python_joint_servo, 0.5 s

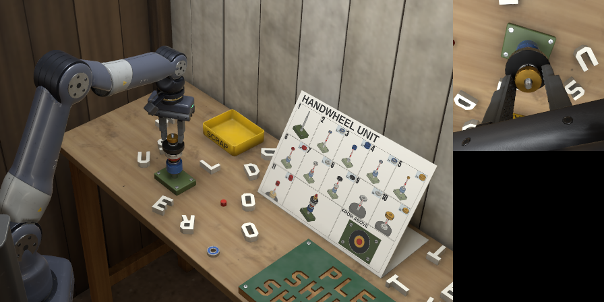R joints 44 39 65 1 76 156, 438 -363 978, 0 1 -100, 34 94 1, 35. Torso joints 458. Base. Camera -1140 -375 2153, 79 -6 -61, -8 -100 0
arm.servo_j([0.769, 0.683, 1.140, 0.009, 1.321, 2.719])
arm.gripper.move(0.035)
torso.move(0.458)
base.move(0.000, 0.000, 0.000)

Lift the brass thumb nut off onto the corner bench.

arm.servo_j([0.769, 0.682, 1.138, 0.009, 1.326, 2.648])
arm.gripper.move(0.000)
